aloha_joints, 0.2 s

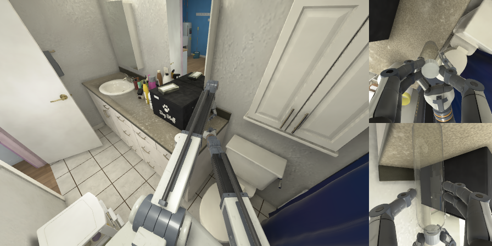R joints -42 80 186 -1 -10 -89, 660 386 124, 69 63 -36, -67 74 0, 48, tips 0 -34 145, 12 30 146, -12 32 146. L joints 20 102 256 0 -102 96, 673 395 218, 0 0 -100, 43 -90 0, 23, tips 0 22 145, 12 -17 146, -12 -18 146. Torso joints 671. Camera 25 56 790, 57 49 -66, 65 -76 0
[0.347, 1.784, 0.256, 0.003, -1.784, 1.668, 0.18, 0.000, 0.022, 0.145, 0.012, -0.017, 0.146, -0.012, -0.018, 0.146, -0.739, 1.391, 0.186, -0.015, -0.182, -1.557, 0.38, 0.000, -0.034, 0.145, 0.012, 0.030, 0.146, -0.012, 0.032, 0.146, 0.671]

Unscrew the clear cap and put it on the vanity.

[0.347, 1.784, 0.256, 0.002, -1.784, 2.122, 0.06, 0.000, -0.001, 0.136, 0.012, -0.001, 0.140, -0.012, 0.001, 0.140, -0.739, 1.390, 0.187, -0.020, -0.184, -1.553, 0.27, 0.000, -0.010, 0.138, 0.012, 0.013, 0.142, -0.012, 0.012, 0.141, 0.671]
